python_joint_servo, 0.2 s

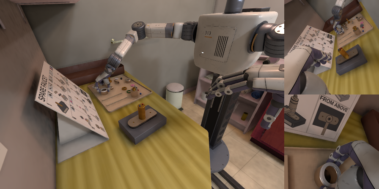R joints 95 54 -117 88 53 -55 83, 639 -390 879, 0 0 -100, 86 -50 0, 40, tips 15 19 124, 24 74 125, 6 75 125, -9 40 59, -21 40 53. L joints 57 74 -37 99 128 -78 -51, 480 310 1117, 8 -30 -95, -24 92 -31, 96, tips 15 12 123, 21 -106 124, 4 -106 125, -13 -107 122, -28 -104 102. Torso joints 691. Base. Camera 781 407 1314, -40 -74 -54, -86 51 -6
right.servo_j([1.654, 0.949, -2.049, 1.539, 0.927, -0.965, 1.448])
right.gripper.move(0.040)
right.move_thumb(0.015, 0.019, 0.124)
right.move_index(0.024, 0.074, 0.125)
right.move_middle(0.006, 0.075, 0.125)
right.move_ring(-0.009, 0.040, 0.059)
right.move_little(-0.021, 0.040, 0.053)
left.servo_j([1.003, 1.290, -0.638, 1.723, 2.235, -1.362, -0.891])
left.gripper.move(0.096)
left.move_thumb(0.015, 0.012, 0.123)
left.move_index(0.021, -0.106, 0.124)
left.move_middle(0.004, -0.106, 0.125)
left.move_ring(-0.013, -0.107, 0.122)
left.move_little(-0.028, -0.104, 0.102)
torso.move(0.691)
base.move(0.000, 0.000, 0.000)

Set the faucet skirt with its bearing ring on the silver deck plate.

right.servo_j([1.676, 0.957, -2.040, 1.559, 0.942, -0.991, 1.434])
right.gripper.move(0.026)
right.move_thumb(0.016, 0.040, 0.119)
right.move_index(0.023, 0.064, 0.123)
right.move_middle(0.006, 0.063, 0.122)
right.move_ring(-0.009, 0.041, 0.057)
right.move_little(-0.021, 0.040, 0.052)
left.servo_j([1.002, 1.292, -0.638, 1.724, 2.237, -1.361, -0.892])
